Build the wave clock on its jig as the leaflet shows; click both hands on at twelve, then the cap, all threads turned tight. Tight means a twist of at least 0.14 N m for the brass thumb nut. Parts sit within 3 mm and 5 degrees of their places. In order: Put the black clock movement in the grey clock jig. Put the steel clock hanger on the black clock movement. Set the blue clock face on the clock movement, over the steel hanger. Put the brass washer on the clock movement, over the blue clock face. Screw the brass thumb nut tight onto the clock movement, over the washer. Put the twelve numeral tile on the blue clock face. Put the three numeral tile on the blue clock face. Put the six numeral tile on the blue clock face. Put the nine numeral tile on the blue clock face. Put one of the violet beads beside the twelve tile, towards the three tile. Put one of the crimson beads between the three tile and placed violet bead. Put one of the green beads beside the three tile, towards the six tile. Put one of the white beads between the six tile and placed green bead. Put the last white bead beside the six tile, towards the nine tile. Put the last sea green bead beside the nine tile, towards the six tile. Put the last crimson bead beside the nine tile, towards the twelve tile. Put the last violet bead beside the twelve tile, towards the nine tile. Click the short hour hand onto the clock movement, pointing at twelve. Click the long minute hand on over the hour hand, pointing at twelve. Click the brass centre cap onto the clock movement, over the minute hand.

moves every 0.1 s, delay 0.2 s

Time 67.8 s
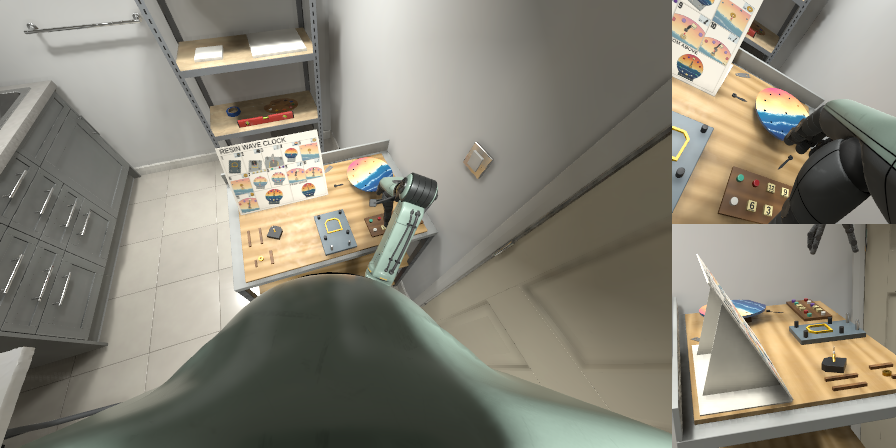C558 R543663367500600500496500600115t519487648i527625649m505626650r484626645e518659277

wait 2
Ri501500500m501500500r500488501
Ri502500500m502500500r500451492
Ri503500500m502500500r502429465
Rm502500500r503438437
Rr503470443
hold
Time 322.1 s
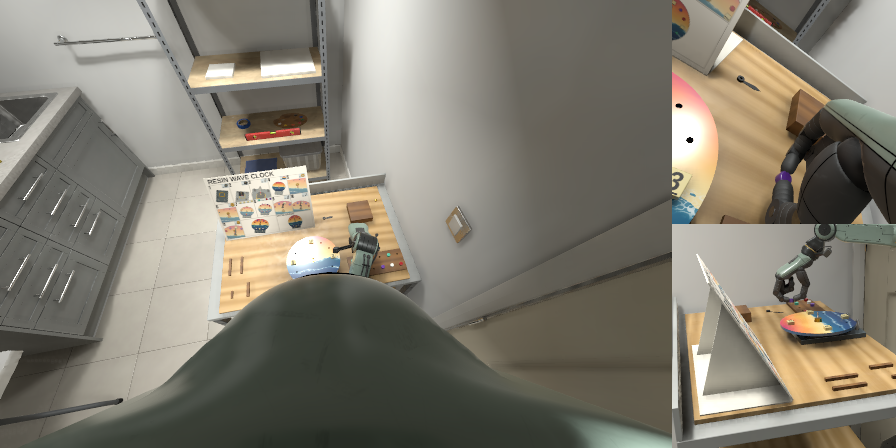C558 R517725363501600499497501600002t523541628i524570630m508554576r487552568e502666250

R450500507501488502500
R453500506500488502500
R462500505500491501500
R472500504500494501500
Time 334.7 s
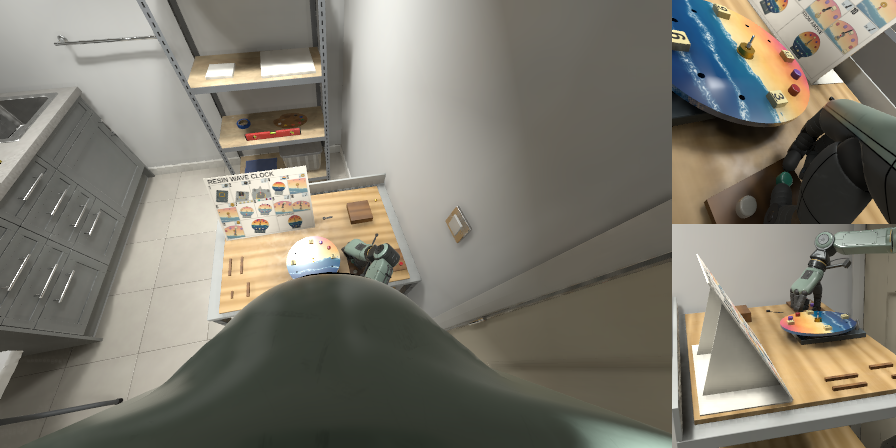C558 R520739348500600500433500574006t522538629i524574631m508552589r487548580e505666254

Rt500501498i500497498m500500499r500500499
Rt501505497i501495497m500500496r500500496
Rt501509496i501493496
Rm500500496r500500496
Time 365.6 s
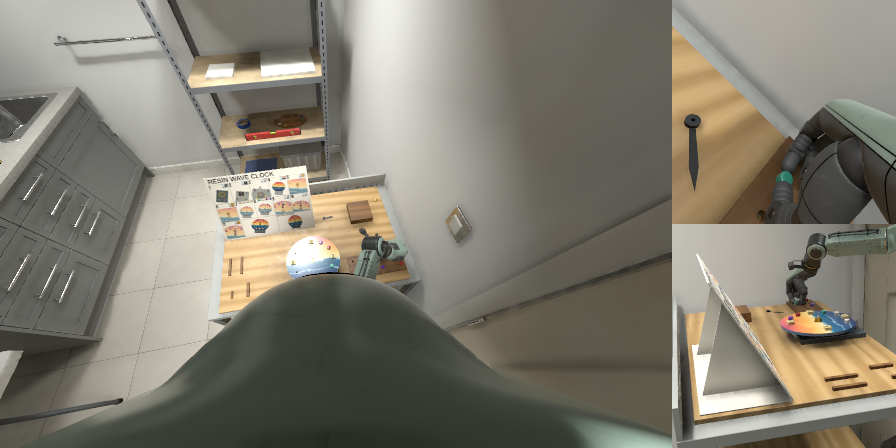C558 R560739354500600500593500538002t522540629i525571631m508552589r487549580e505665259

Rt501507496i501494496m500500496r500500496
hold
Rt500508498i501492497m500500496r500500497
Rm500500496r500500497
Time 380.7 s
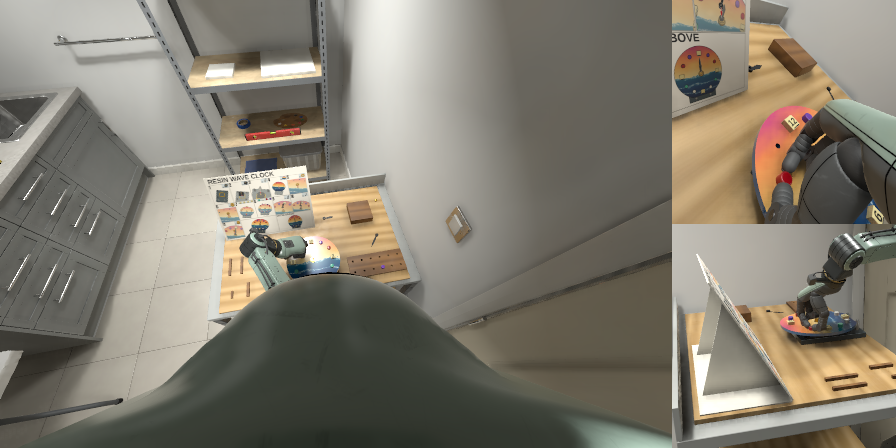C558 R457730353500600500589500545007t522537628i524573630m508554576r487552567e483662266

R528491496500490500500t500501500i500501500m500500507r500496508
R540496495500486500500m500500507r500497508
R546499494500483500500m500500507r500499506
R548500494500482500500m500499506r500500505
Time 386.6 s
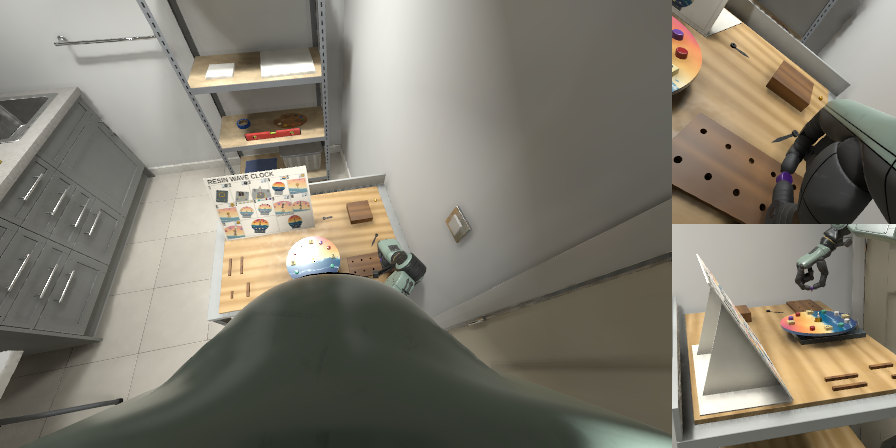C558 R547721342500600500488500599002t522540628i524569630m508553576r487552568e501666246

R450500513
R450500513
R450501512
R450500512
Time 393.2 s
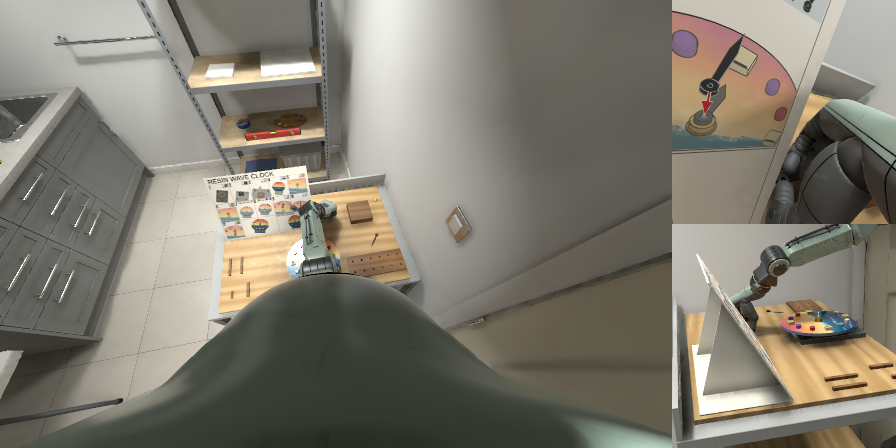C558 R487741405500600500551500586001t522540628i524571631m507552589r487548579e490649299

Rt501502499i501498498m500501499
Rt501504498i501496497m501500497r500500497
Rt501506497i501494497m501500496r500500496
Rm500500496
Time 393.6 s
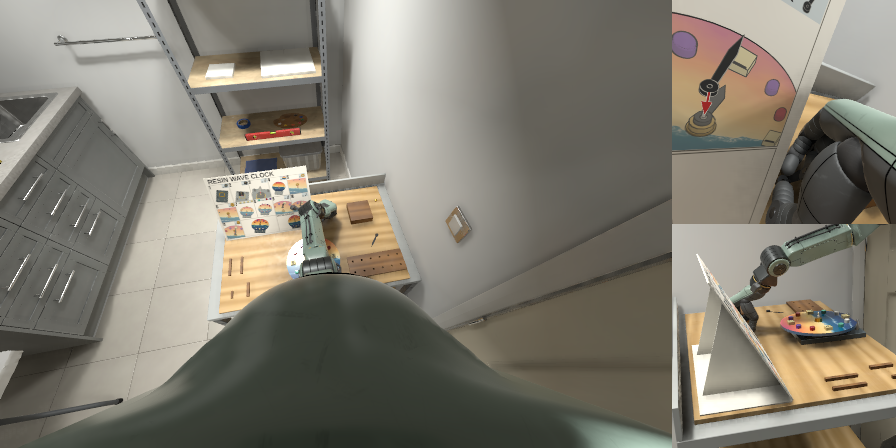C558 R487741405500600500551500586001t522540628i525568630m507552589r487548579e490649299

Rt501507497m500500496r500500497
Rm500500496r500500497
Rm500500496r500500497
R500498500m500500496r500501497
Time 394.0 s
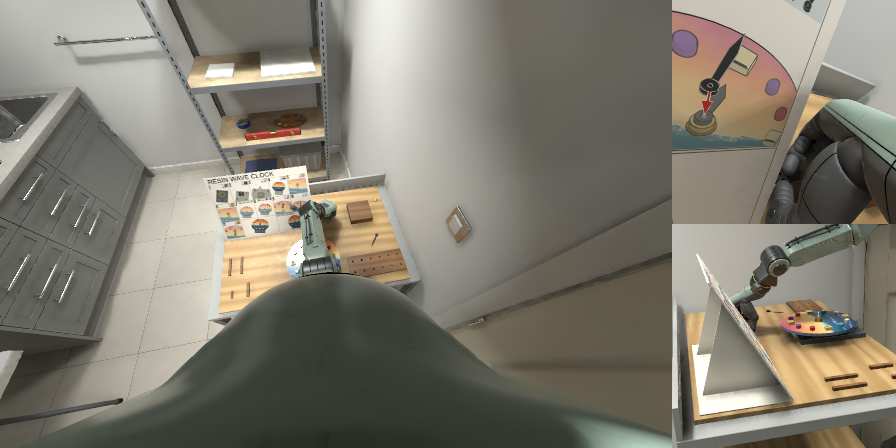C558 R487741405500600500551500586001t522540628i524568630m508552584r487548575e490649299

R500492500m500500496r500501497
R500483500
R500471500m500501497r500501497
R500462498
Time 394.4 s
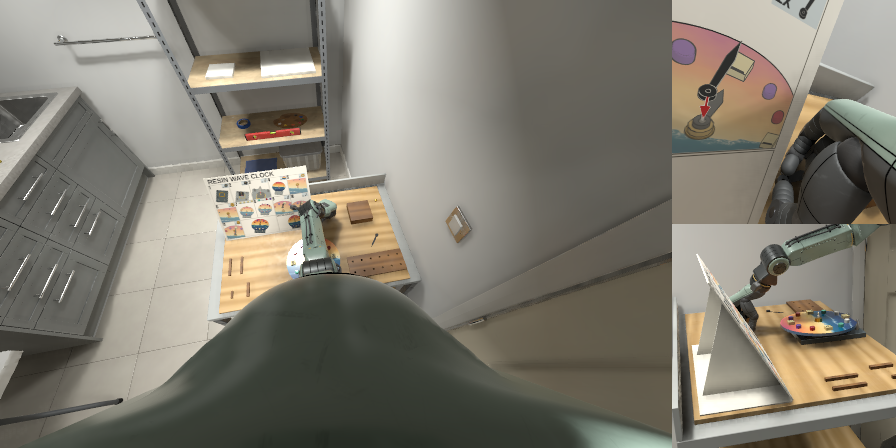C558 R487739405500600500551500586001t522540628i524568631m508552579r487549571e490650298

R499464492500495500500
R498472484500489500500m500501499r500502499
R497484479499485500500
R497495476499482500500
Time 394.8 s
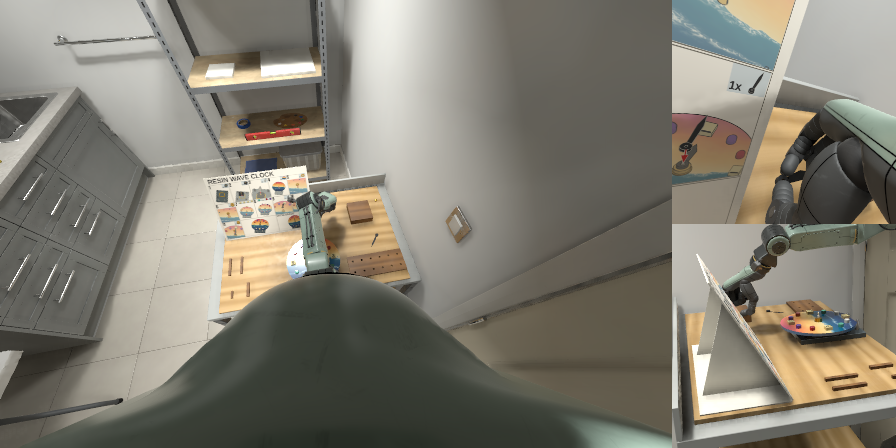C558 R487724404500600501548499587001t522540628i524568631m508553576r487550568e491654291

R497500475500481500500
R496501474500481500500
R496501474499481500500
R496500475499482501500
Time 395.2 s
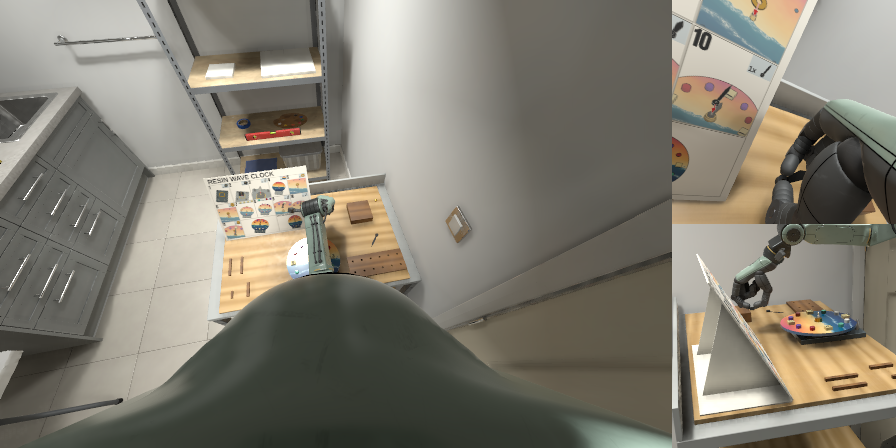C558 R485720394500600501524499597002t522540628i524568631m508554576r487552568e495660278

R496500475500482501500
R496501475500481500500
R496501475500481500500
R496500475499481500500
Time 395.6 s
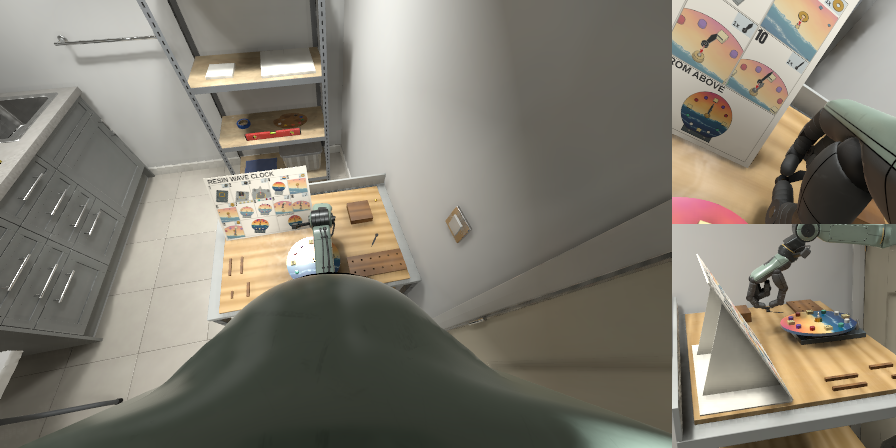C558 R483720382500600500496500600002t522540628i524568631m508554576r487552568e498664266

R496501474499482500500
R496500475499482501500
R496500475499481501500
R496501475500481500500
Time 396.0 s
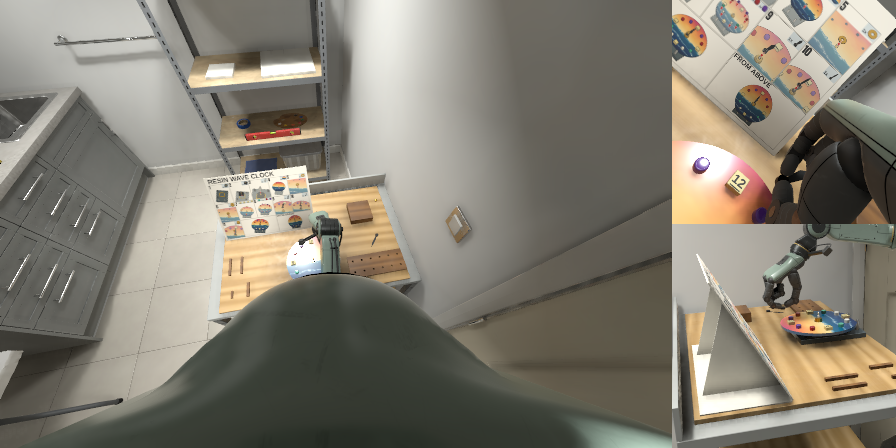C558 R481720371501600501467500594002t522540628i524568631m508554576r487552568e499665258

R496501475500482500500
R496501474499482500500
R496500475499481500500
R496500475499481500500
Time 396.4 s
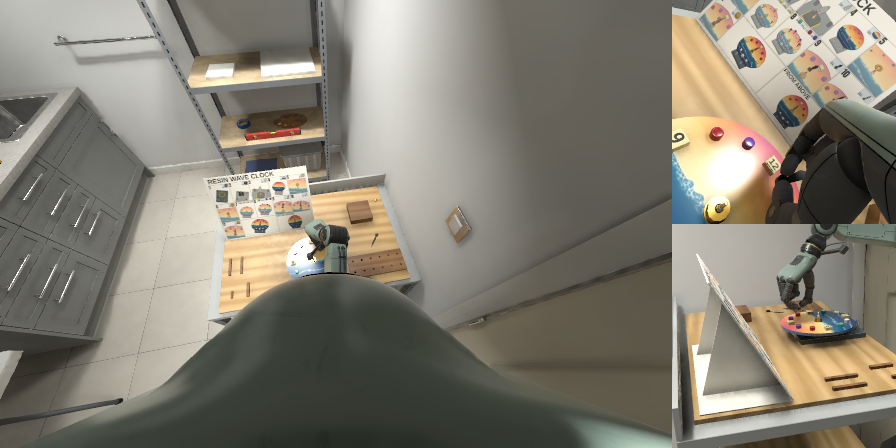C558 R479720359500600501441499581002t522540628i524568631m508554576r487552568e500666251

R497500479499484500500
R498501484499488500500
R499501491499493500500
R499500497
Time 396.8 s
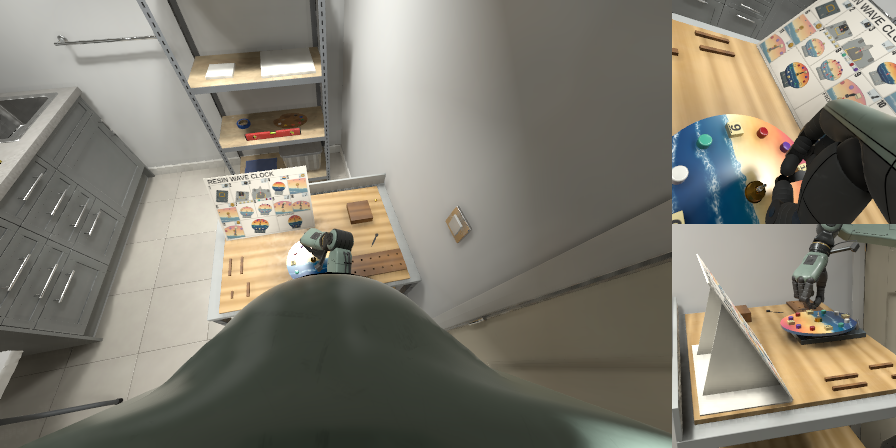C558 R477720349500600501421499562002t522540628i524568631m508554576r487552568e500666247

hold
hold
R500504500499503500500
R499509499500505500500
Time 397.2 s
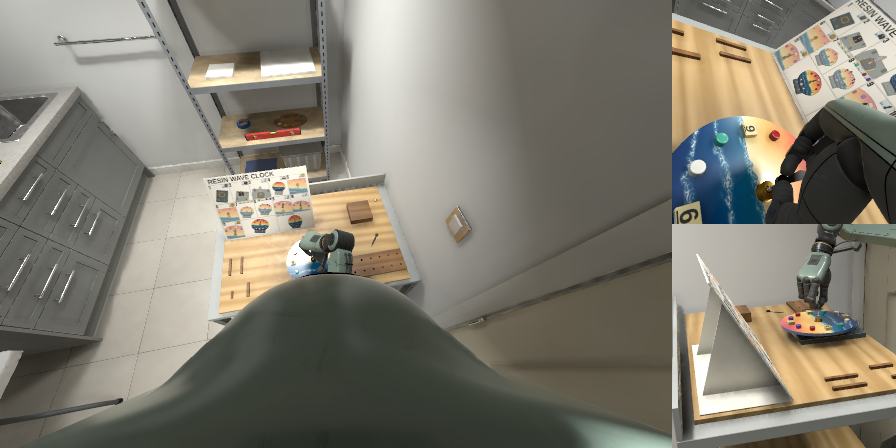C558 R477720346500600501418500557002t522540628i524568631m508554576r487552568e500666247

R499510499500504500500
R500509499
R500509500
R500509500
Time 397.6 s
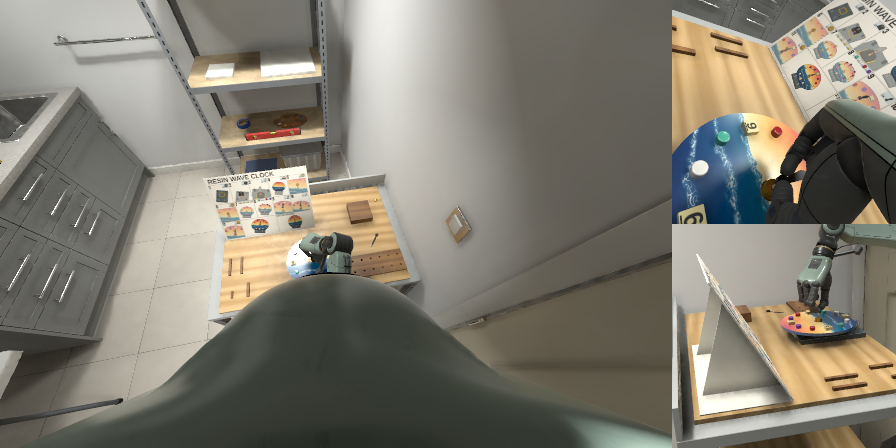C558 R477723346500600500420500560002t522540628i524569631m508554576r487552568e500666246

R500505500
hold
hold
R500500500500503500500
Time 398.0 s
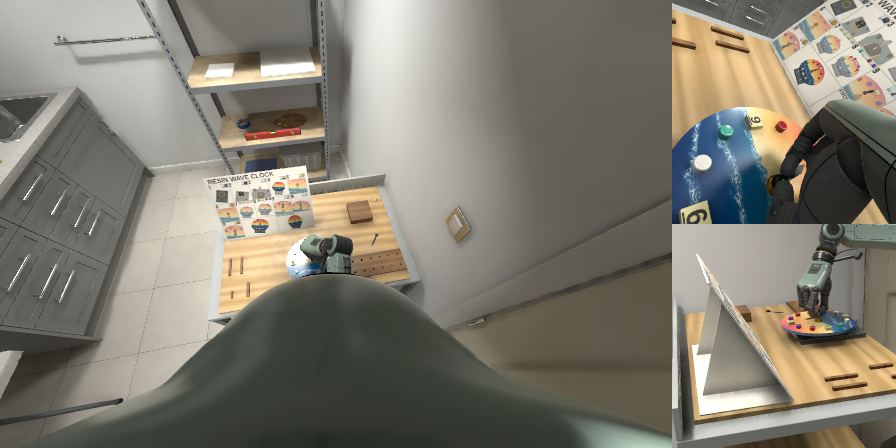C558 R477727346500600500421500561001t522541628i524568631m508554576r487552568e500666245

R500500500500507500500
R500500500500510500500
R500500500500511500500
R500500499501510500500
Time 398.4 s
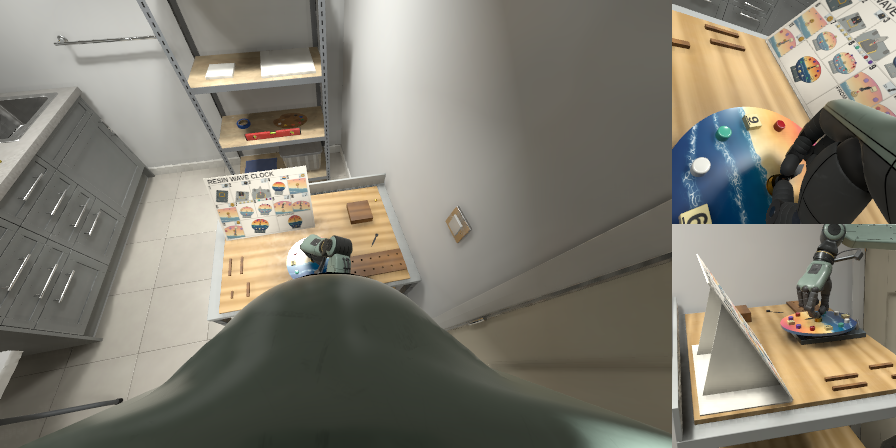C558 R477727346500600500424500565001t522541628i524568631m508554576r487552568e500666244

R500500499501508500500
hold
R500500500500501500500
hold
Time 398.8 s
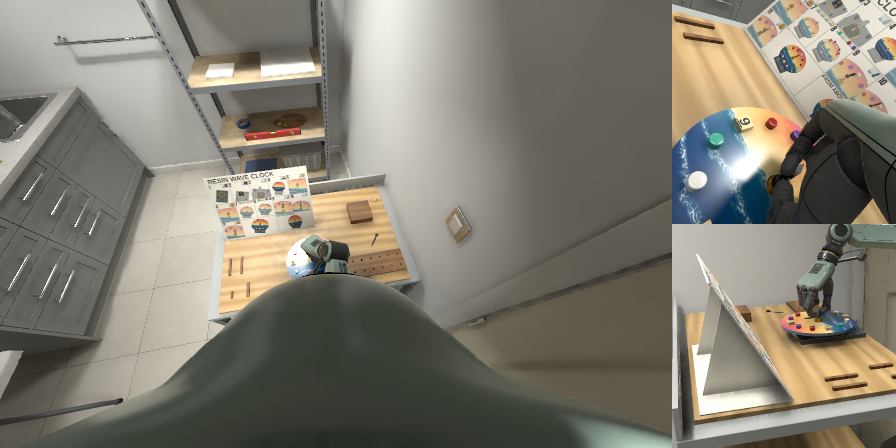C558 R477727346500600500435500576001t522541628i524568631m508554576r487552568e500666240

hold
R500501500500502500500
R500502500500503500500
R500505499500502500500
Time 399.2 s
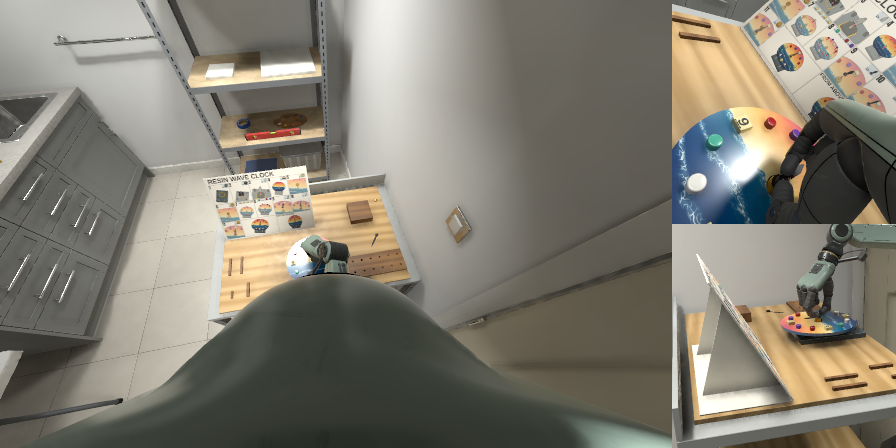C558 R477727346500600500435500576001t522541628i524568631m508554576r487552568e500666240

R500508499
R500508499
R500506499
R500500499
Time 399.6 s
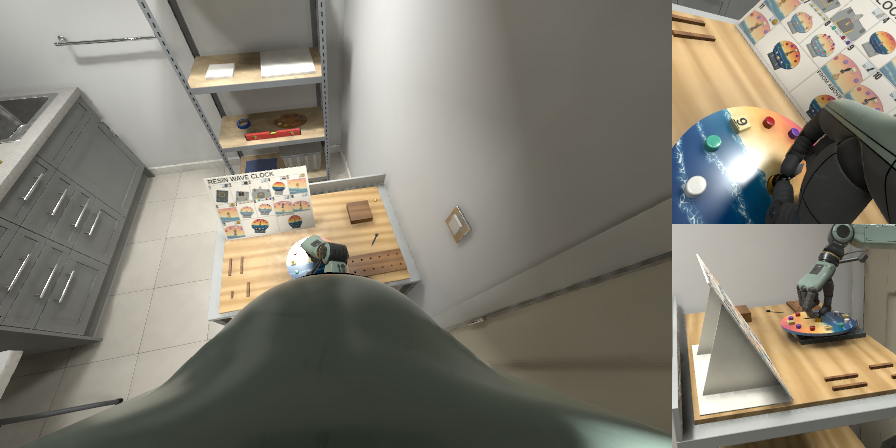C558 R477727347499600501438499578001t522540628i525568630m508554576r487552568e500666240

R500496499
R500495499
Rt501508496i501494498
hold
